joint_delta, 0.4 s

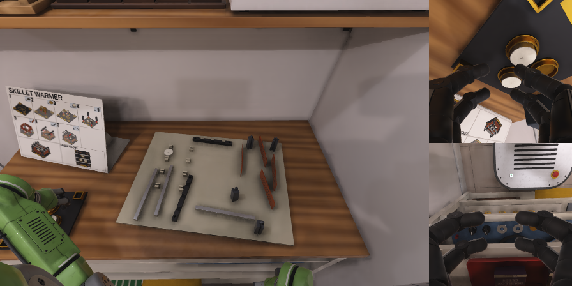R joints -5 -44 -2 133 147 105 62, 172 -190 768, 1 0 -100, 0 100 0, 34, tips 19 -25 130, 18 25 131, -18 25 131, -18 -25 130. L joints 49 -20 57 83 143 118 44, 389 533 951, 30 27 -91, -66 75 1, 29, tips 19 24 145, 18 -22 145, -18 -21 145, -18 22 145. Torso joints 748. Base. Head 0 49. Camera 108 1 1592, 66 0 -75, 0 -100 0

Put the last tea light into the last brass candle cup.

Rt500500500i500500500m500500500r500500500 L367532528437436587467506t500502501i500496501m500496501r500504501 B500500500 E499500
